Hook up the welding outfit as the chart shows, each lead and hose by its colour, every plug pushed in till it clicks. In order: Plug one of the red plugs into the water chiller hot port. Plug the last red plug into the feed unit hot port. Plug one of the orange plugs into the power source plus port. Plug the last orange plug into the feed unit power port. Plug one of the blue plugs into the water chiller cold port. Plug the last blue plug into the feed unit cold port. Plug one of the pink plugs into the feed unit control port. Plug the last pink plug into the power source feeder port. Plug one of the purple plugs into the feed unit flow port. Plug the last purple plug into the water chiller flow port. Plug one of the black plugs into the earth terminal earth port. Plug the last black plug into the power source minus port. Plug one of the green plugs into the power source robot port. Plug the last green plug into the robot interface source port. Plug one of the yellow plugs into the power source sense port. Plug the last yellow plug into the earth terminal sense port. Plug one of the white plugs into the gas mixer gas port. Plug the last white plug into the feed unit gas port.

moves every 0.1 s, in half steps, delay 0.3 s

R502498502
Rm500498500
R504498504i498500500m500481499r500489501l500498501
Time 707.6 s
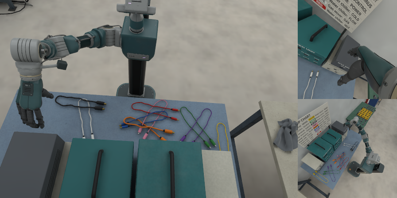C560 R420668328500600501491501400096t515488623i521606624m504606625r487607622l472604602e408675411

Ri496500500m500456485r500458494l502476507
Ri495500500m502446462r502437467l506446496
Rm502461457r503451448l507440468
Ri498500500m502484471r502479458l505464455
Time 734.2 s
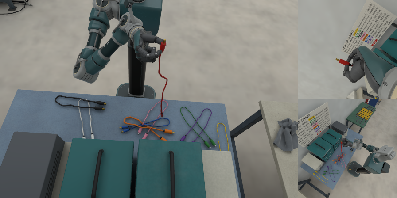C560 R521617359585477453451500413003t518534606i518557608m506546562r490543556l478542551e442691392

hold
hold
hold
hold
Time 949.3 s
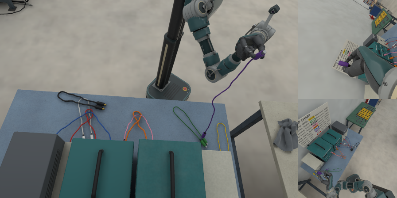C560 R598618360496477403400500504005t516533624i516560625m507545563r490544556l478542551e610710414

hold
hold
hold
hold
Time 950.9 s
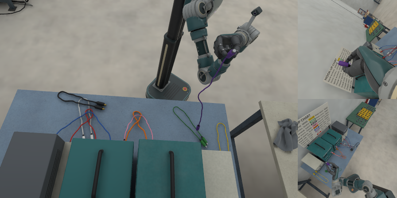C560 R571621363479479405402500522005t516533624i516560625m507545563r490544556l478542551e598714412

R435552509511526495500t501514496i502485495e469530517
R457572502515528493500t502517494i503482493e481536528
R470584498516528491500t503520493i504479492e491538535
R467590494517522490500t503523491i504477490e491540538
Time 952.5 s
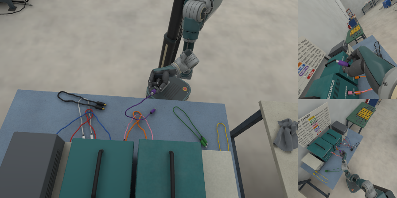C560 R516682359473528408404500528004t518533624i516559625m507545563r490544556l478542551e572739437

R417564486519480496500e434498518
R417562486519480496500e431496518
R418562485520480499500e430492517
R418562485520480499500e430486517
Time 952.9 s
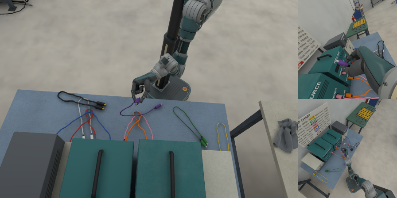C560 R501695356486540409401500516004t518533624i516559625m507545563r490544556l478542551e563740441

R420564486520482499500e431482515
R425564482520482502500t501528488
R433566478520486502500
R452566471526494501500
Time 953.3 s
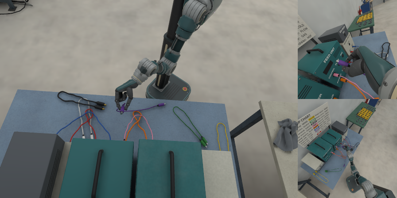C560 R481711353501554416400500500004t518533624i516559625m507545563r490544556l478542551e545738446

R472568463530502502500
R491570457532508503500
R500566454530514502500
R504552452523512502500
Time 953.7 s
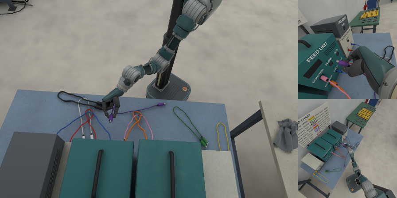C560 R470724348505566425400501494004t518533624i516559625m507545563r490544556l478542551e537734445

R503536453516508501500e490466454
R500520454509506501500t500528488e487466459
R499508456
R500502461t500525490i505475489
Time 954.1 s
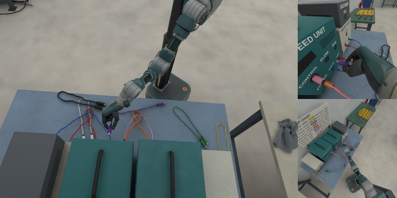C560 R469738339500579439400500501004t518533624i516559625m507545563r490544556l478542551e536729436

R502500470500500500500t500517494i503483493
R501498484t500513496i502487495m500501499
Rt500512496i502488496m500501500
R501498503
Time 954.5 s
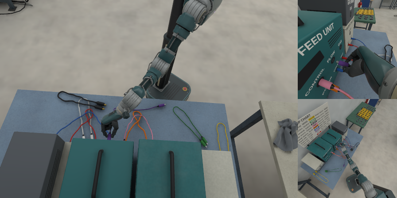C560 R469740329498581442400500503004t515533624i516559625m507545563r490544556l478542551e534722428

hold
hold
hold
hold
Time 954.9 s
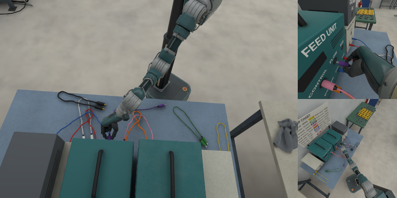C560 R469740328498581442400500503005t515533624i516560625m507546562r490544556l478542551e534722427

hold
R499500502503502499500
R497502501504504501500
R498500496504506501500
R498502496503506499500
R499500494503504499500
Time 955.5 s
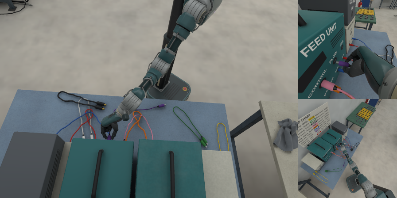C560 R468740328498582443400500504005t515533624i516560625m507546562r490544556l478542551e534721426

R499500494
hold
hold
Rt502512496
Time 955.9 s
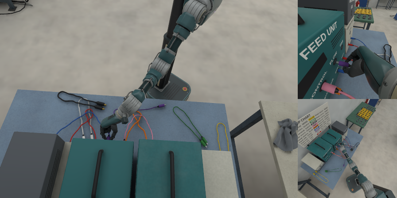C560 R468741327496583445400500507005t515533624i516560625m507546562r490544556l478542551e534719425

hold
hold
hold
R503498502
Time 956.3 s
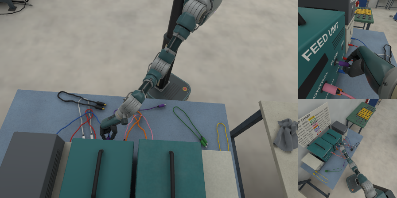C560 R468741326496583445400500507005t515533624i516560625m507546562r490544556l478542551e534718424

hold
hold
hold
hold
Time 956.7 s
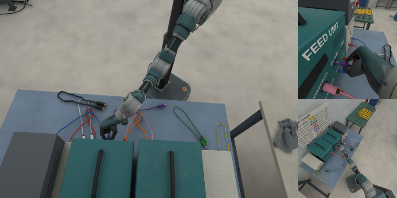C560 R468741326496583445400500507005t515533624i516560625m507546562r490544556l478542551e534718424

hold
R500498500
hold
R499498497
R501498496
R501498496
R501498496
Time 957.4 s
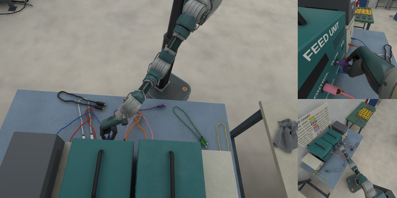C560 R468741325496583445400500507005t515533624i516560625m507546562r490544556l478542551e534718423

hold
Rt504515495i503484494
Rt504518494i503481493
Rt505521493i504478491
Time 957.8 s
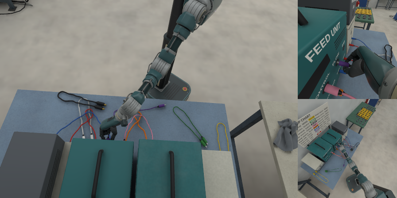C560 R467741324496583445400500507005t514533623i516560625m507546562r490544556l478542551e534717422

Rt505524491i505476489
Rt506528488i505472486
R506498499500502500500
R506496499500504500500
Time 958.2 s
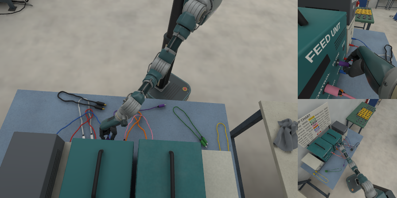C560 R467741324496583445400500507004t515534624i517560625m507546562r490544556l478542551e534717422

R505496496500506500500
R505496493
R505498489
R505498489
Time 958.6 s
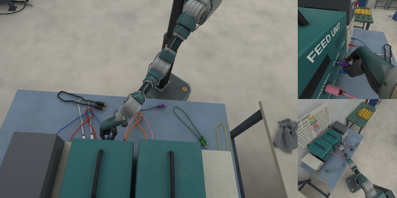C560 R468741324494583445401500510004t514534624i516560625m507546562r490544556l478542551e534716422

R505498489
R505498486
R507498483
R506498480497500501500
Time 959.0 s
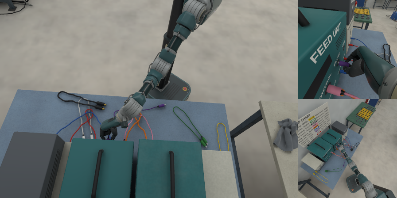C560 R468741324494584446401500511004t513534623i516560625m507546562r490544556l478542551e534715420

R505498482t509526489
R507498483t507526489
hold
hold
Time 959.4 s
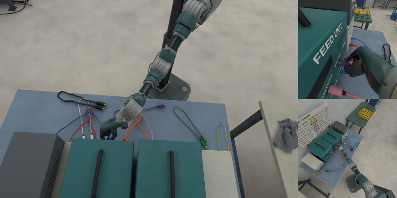C560 R468741323494584446401500512003t510535623i515561625m507546562r490544556l478542551e534714419

hold
hold
R506500487
R509502487
R509504487
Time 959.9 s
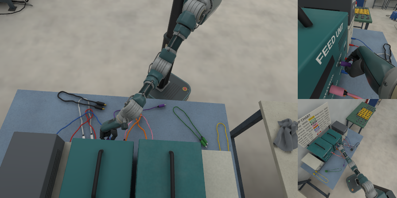C560 R468741322494584446401500512003t508536622i515561625m507546562r490544556l478542551e534713419

R509506487
hold
R507504486
R507500486
R507498486
R507496486
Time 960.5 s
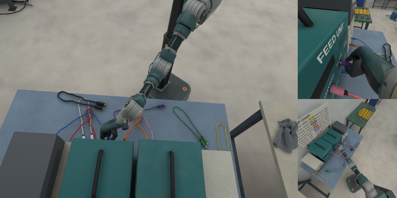C560 R468741322493583445401500512002t508537622i515562625m507546562r490544556l478542551e535713419

R508494488
R508492488
hold
R509494487
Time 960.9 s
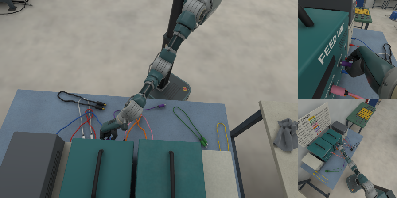C560 R468741321493584446401500512002t508537622i515562625m507546562r490544556l478542551e535713418

R508496488
R508498488
R507502490
hold
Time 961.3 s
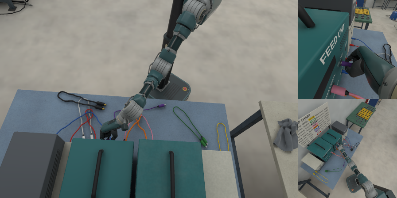C560 R468741321493584446401500512002t508537622i515562625m507546562r490544556l478542551e535713418

hold
R504498501
R502498508t507518493i505476490
Rt502507498i501492498
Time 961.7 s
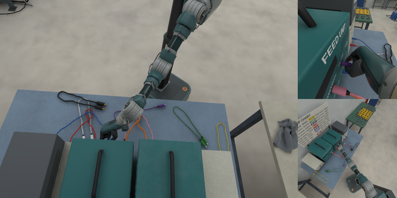C560 R468741320493583445401500512002t509537622i515562625m507546562r490544556l478542551e535712418

R505496503t498500500i495501500
Rt497499500i490502500
Rt500498499i497501499
Rt500497500i499501499
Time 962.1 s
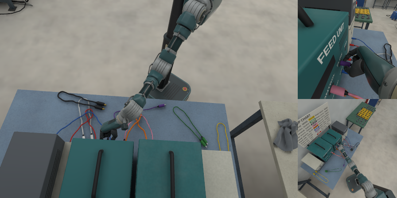C560 R468741321494583445401500511003t510536622i522563626m507546562r490544556l478542551e535714419

Rt501493500i500504499m500499502r500499501l500499501
Rt503491502i499506500m500498506r500499502
Rt505493502i500504500m499498507r500498506l501498505
Rt504495501i500501500m499499507r500499504l501499504
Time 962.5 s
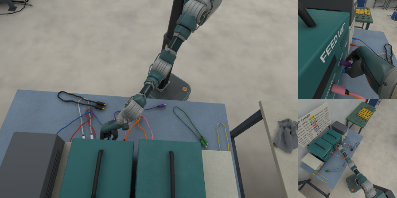C560 R469741321494583445401500511007t509534622i515566626m507546562r490544556l478542551e535714419

R502496504t503498501i500499500m500500505r500498506
R502486511m500500502r500499505l501499503
R502472521m500500502
R504460532m500500502r500500502l500499502
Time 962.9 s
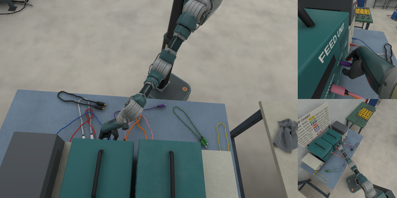C560 R468741321494583445401500511017t514525624i515571625m506543571r490541561l479540555e535714419

R504458544500498500500l500500502
R505464559500496500500
R504470576500496500500
R505480588500494500500e496542555
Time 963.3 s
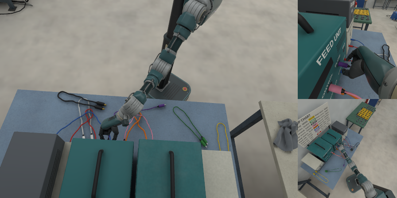C560 R469735326494583445401500511018t514524625i515570626m506543573r490540566l479538558e535718423

R504484596500492500500
R503488587500492500500
R503490570
R503494538501498498500
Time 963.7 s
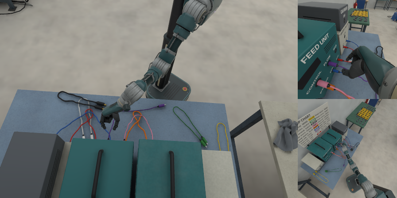C560 R470729342496583445400500507018t515524625i515570626m507543574r490540566l479539559e535727435

R503498514
R502500501
hold
hold
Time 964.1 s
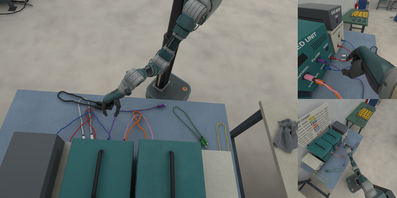C560 R470728354498583444400500504018t515524625i515570626m507543574r490540566l479539559e536731440

hold
B500499497
B502495487
B503488473
B505482459
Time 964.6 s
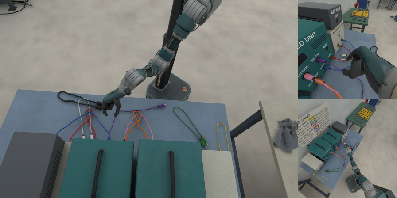C560 R470728354498583445400500504018t515524625i515570626m507543574r490540566l479539559e536731440

B506477448
B507473438
B507470430
B507468425
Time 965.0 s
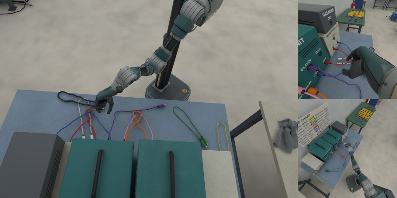C560 R458728358494583445401500511018t515524625i515570626m507543574r490540566l479539559e529731440

B508467423
B508467424
B507469428
B507471434
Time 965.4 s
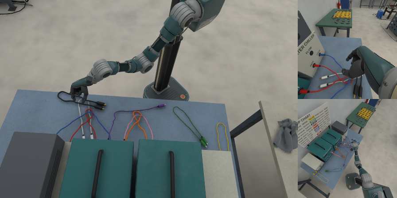C560 R418728379482583448406500533018t515524625i515570626m507543574r490540566l479539559e503731443

B506475442
B505480453
B504486466
B503491480
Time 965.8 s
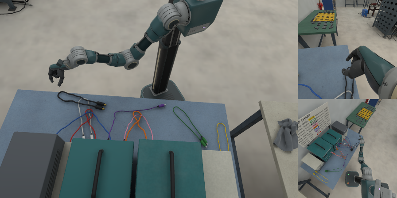C560 R387728405472583452415501552018t515524625i515570626m507543574r490540566l479539559e484731449

hold
hold
hold
hold
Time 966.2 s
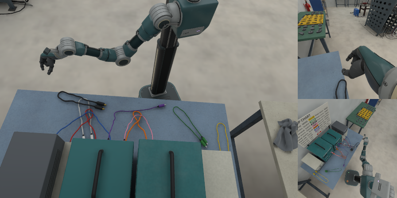C560 R376728418468583455419501559018t515524625i515570626m507543574r490540566l479539559e478731453

hold
hold
hold
hold
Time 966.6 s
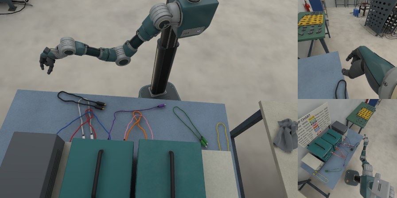C560 R376728418468583455419500559018t515524625i515570626m507543574r490540566l479539559e478731453

R524502496500490500500
R546506493500478500500
R564510491500470502500
R574510489498464502500
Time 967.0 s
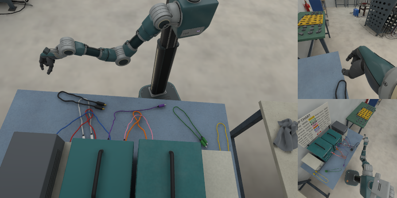C560 R376728418468583455419500559018t515524625i515570626m507543574r490540566l479539559e478731453

R578514485498462500500
R578514485498460500500e537522540
R578514485500460500500e535518544
R580512485500460500500
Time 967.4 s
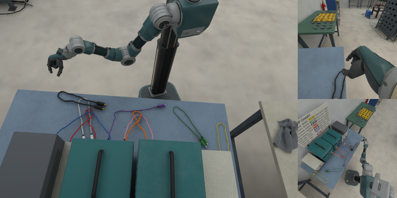C560 R392730414480583448407500536018t515524625i515570626m507543574r490540566l479539559e488738459

R580512485498460500500
R580514485498460500500
R578514485498460500500
R578512483498460498500
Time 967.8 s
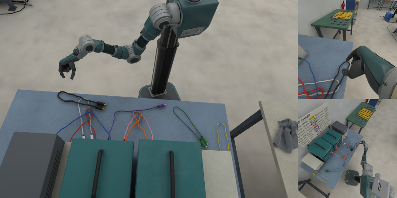C560 R407733411494583444401500511018t515524625i515570626m507543574r490540566l479539559e494741466

R578512483498460498500
R580514483500460500500
R580514483500460500500
R580512483498460500500
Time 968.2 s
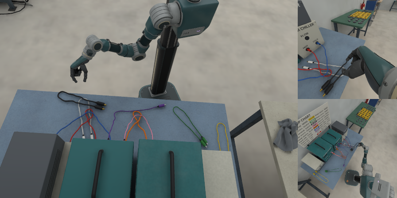C560 R426736408512582444402500479018t515524625i515570626m507543574r490540566l479539559e503743475

R578512483498460498500
R578514481498462498500
R578514481500462500500
R580514481500460500500
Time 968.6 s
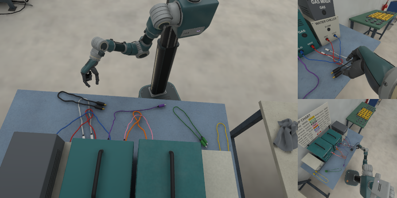C560 R443739404528582450412500452018t515524625i515570626m507543574r490540566l479539559e508744481

R580512483498460500500
R580512483498460498500
R580512481500460498500
R580512481500462500500
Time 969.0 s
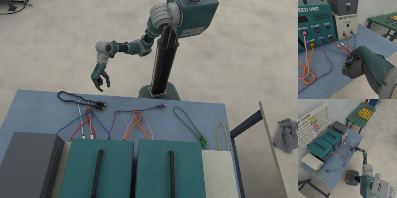C560 R458742401539582458427500432018t515524625i515570626m507543574r490540566l479539559e511744484

R580514481500462500500e504502496
R580514481500460498500e502504492
R580512479498460498500
R580512481498462500500
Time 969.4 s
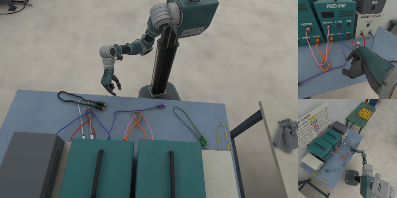C560 R477745397551581472452500412018t515524625i515570626m507543574r490540566l479539559e513743486

R580512481500462500500
R580512481500460500500e476498494
R580512479500460498500e456488503
R582514481500462498500e440480509
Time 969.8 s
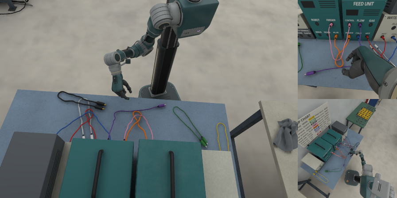C560 R492748394557581485476500403018t515524625i515570626m507543574r490540566l479539559e513744485

R582514483500462498500e432476503
R580518485500464500500e448486487
R578530489500470500500e482500482
R574542495500478498500e508506488
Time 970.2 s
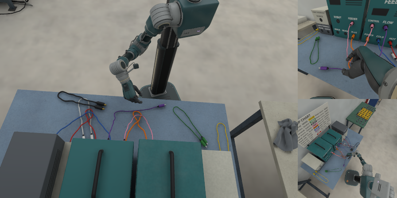C560 R510751390559581503505500400018t515524625i515570626m507543574r490540566l479539559e505742485

R562548501498488498500e502498508
R548548507498496500500e498494518
R526532508e500496514
hold
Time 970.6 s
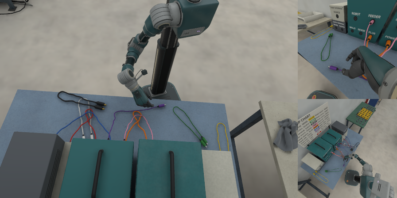C560 R527759388558580515525500403018t515524625i515570626m507543574r490540566l479539559e499740483

hold
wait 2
R508510502
R516524504e494494508
R522534508e484490512
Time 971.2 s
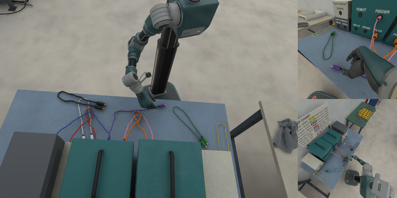C560 R530763389558580515525500403018t515524625i515570626m507543574r490540566l479539559e500740485

R522538510e494494512
R524538508e508500510
R524536506e502496508
R522530506e492494506
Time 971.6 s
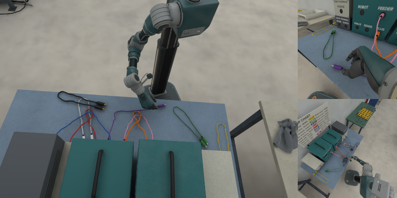C560 R533768390558580515526500403018t515524625i515570626m507543574r490540566l479539559e498739487

R518524506e490494504
R512518504
R510512504
R508508502
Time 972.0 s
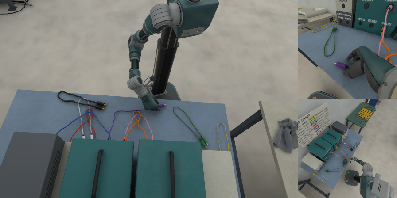C560 R538775392558580515526500403018t515524625i515570626m507543574r490540566l479539559e498738489

Rt499499500
Rt499503500i500497500
Rt498505500i500495500
Ri500495500
